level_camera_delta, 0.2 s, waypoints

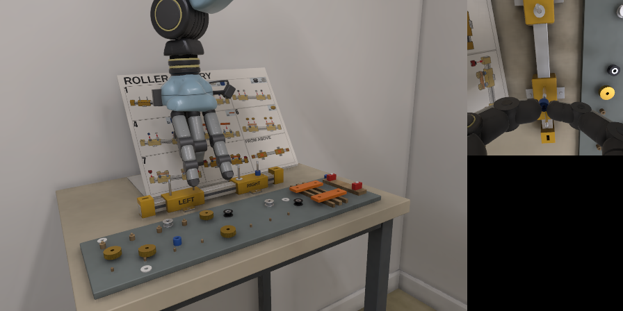R -93 185 658, 0 100 0, 39 0 -92, 5, tips 0 -17 159, 30 117 164, 0 12 161, -30 110 167. Camera 272, -1 26 97, 100 5 0

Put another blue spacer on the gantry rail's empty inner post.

R500508498500500500495t500502498i500501499m500497498r500501500
